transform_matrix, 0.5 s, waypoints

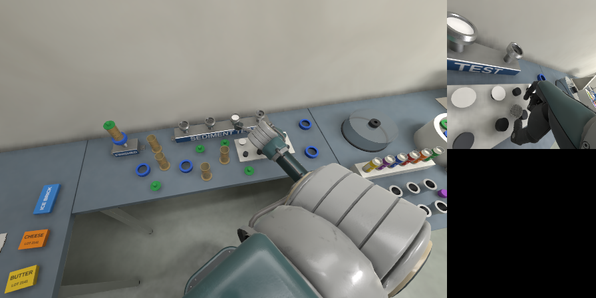R 337 -473 30, -11 -7 -99, 32 -95 3, 29, tips 16 17 107, 16 78 108, 6 43 74, -10 40 66, -21 39 59. Base. Head -38 58. Camera 105 -48 710, 42 -33 -84, -62 -78 0
matrix: 0.940 0.321 -0.115 0.337 0.314 -0.947 -0.073 -0.473 -0.132 0.032 -0.991 0.030; gripper: 0.029; thumb: 0.016 0.017 0.107; index: 0.016 0.078 0.108; middle: 0.006 0.043 0.074; ring: -0.010 0.040 0.066; little: -0.021 0.039 0.059
base: 0.000 0.000 0.000
head: -0.669 1.004

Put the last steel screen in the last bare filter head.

matrix: 0.940 0.320 -0.115 0.337 0.313 -0.947 -0.072 -0.473 -0.132 0.032 -0.991 0.013; gripper: 0.023; thumb: 0.016 0.022 0.106; index: 0.016 0.073 0.107; middle: 0.006 0.043 0.072; ring: -0.010 0.040 0.065; little: -0.021 0.039 0.058
